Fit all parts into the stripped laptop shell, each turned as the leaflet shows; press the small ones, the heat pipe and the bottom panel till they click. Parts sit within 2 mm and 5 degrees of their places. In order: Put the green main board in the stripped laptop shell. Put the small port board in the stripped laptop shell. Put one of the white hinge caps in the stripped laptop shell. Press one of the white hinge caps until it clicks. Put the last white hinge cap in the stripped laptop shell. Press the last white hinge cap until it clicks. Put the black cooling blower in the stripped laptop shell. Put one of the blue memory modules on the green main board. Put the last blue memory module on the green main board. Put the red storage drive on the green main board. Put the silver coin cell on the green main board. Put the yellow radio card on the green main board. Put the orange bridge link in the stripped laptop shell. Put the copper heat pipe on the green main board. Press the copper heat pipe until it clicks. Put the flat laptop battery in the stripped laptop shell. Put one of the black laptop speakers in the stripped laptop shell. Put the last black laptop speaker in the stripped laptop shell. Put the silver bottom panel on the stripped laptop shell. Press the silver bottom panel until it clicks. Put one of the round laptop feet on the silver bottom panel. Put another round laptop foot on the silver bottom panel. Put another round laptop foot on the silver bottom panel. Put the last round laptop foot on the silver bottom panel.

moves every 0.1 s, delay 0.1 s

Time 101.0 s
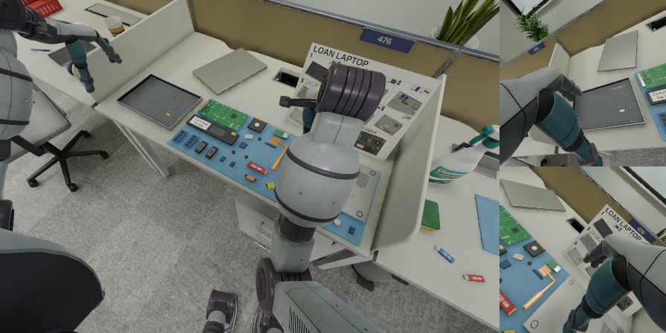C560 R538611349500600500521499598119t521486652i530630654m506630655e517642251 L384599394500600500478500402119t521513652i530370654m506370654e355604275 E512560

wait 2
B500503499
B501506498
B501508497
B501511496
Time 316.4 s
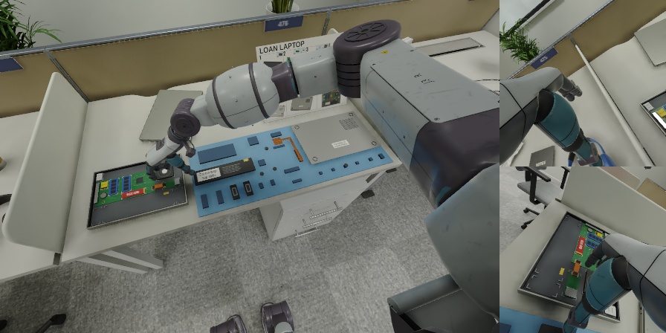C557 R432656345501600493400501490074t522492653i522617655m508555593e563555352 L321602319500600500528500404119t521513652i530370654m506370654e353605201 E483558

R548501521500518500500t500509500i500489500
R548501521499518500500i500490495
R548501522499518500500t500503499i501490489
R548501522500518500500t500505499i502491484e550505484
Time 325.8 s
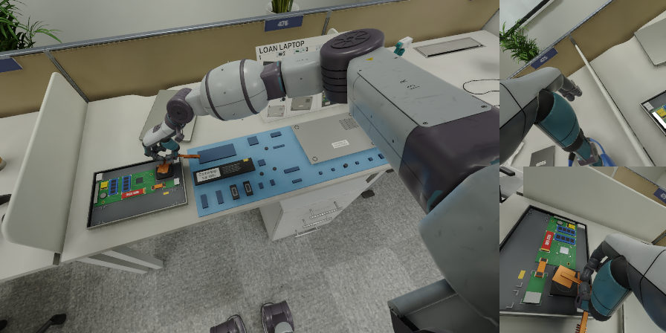C557 R413656358499599488400498497000t524546634i528569636m509556579e541565350 L321602319500600500528500404119t521513652i530370654m506370654e353605201 E483558

R452507486500485501500e446521486
R458508489501487501500
R472512492501490500500
R484512496501494500500
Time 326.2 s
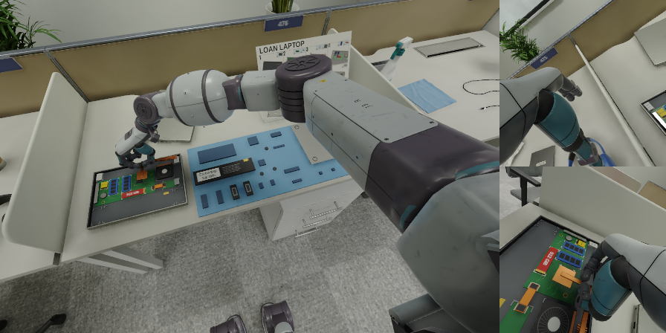C557 R394659352501599488403498476000t524546634i528569636m509556579e521573344 L321602319500600500528500404119t521513652i530370654m506370654e354605201 E483558

R494508499
hold
hold
R500500500
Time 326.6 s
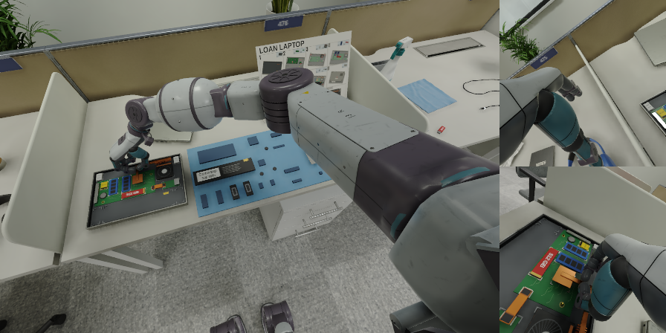C557 R391662352501599489404498473000t524546634i528569636m509556579e519575342 L321601319500600500528500404119t521513652i530370654m506370654e353605201 E483558

R499501500500499500500
R499502501498499501500
R500502501497498501500
R501504501
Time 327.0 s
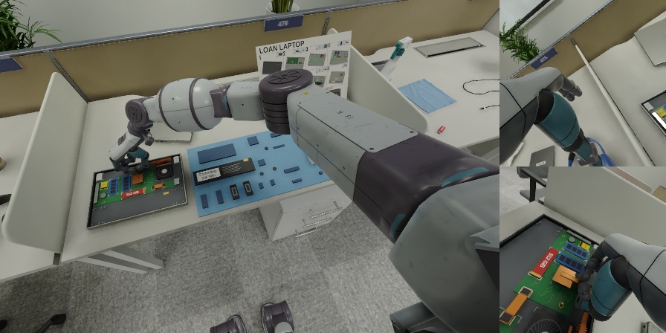C557 R391663352501599487404497472000t524546634i528569636m509556579e518577342 L321602319500600500528500404119t521513652i530370654m506370654e354605201 E483558

R500503500499500500500
R500504501
R499503501
R500503500
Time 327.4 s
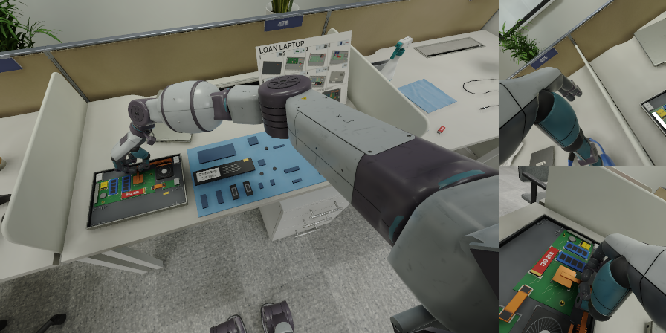C557 R391664352501599486404496471000t524546634i528569636m509556579e517579341 L321602319500600500528500404119t521513652i530370654m506370654e353605201 E483558

R500502500
R500502500
R500502500
R500502500t501511494i501491496
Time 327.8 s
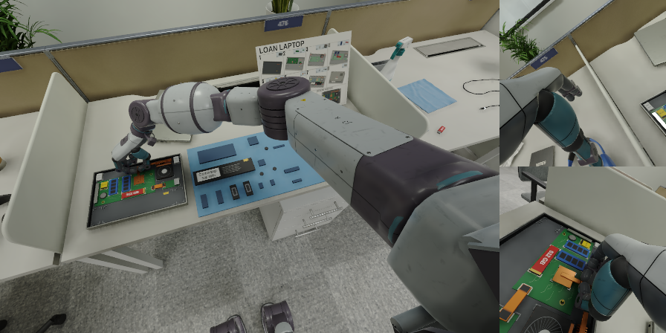C557 R391665352501599486404496471000t524546633i528569636m509556579e517579340 L321602319500600500528500404119t521513652i530370654m506370654e353605201 E483558

R500502500
R500500500
hold
hold
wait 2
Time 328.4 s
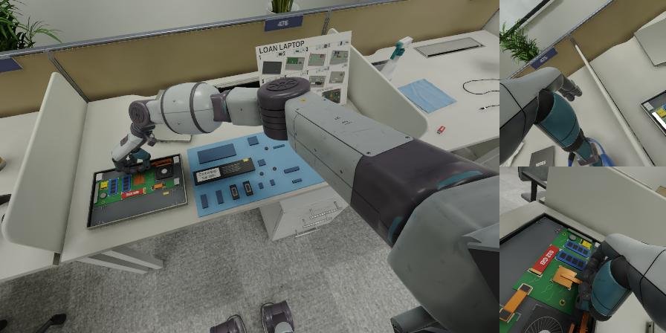C557 R391665352501599486404496471000t524546634i527569636m509556579e517579340 L321602319500600500528500404119t521513652i530370654m506370654e353605201 E483558

hold
Rt501506497i501495498
R500500500t500501500i500499500
Rt500499500i500501500
hold
R500500500t500498500i500502500
Rt500498500i500502500
Rt500497500i499504500m500499505
Rt500498500m500500507
Rt500499500m500500507
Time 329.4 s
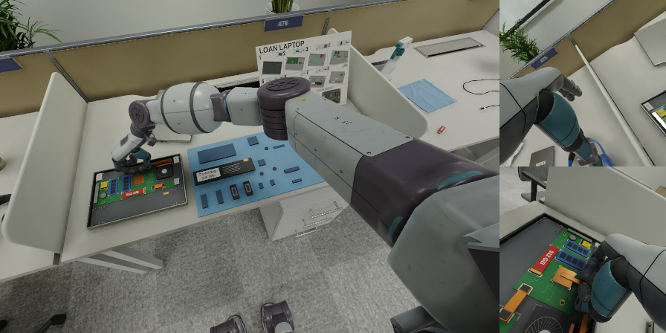C557 R391665352501599486404496471002t524542634i527574636m509555583e517579340 L321602319500600500528500404119t521513652i530370654m506370654e353605201 E483558

Rm500500507
R500499500m500499506
R500496500m500499505
R500495500m500500502
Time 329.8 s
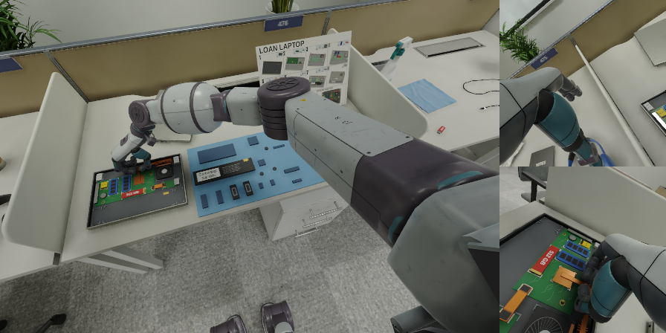C557 R391664352501599486404496471002t524542634i527574636m509555591e517579341 L321602319500600500528500404119t521513652i530370654m506370654e353605201 E483558

Rm500500502
hold
hold
R500500500t500504499i500496499
R501500499t500505499i501494499
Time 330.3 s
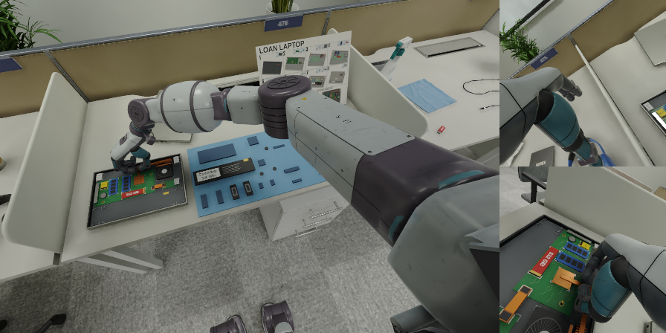C557 R391664352501599486404496471001t524543634i527574636m509554593e518578341 L321602319500600500528500404119t521513652i530370654m506370654e353605201 E483558

R501500497t500505500
R501500496i500495500
R501500495t500503500i500496500
R502500495t500504500
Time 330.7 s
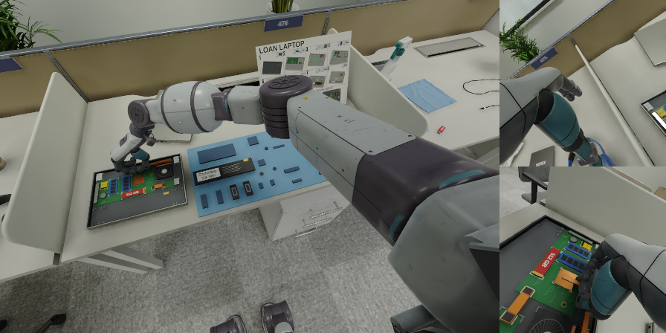C557 R391664351501599486404496471000t524548634i528567635m509554593e519578341 L321602319500600500528500404119t521513652i530370654m506370654e353605201 E483558

R502499495t500500499i500499499
R502499495t501503498i501496498m500500498
R502500494t501502499i501497499m500499496
R502500494
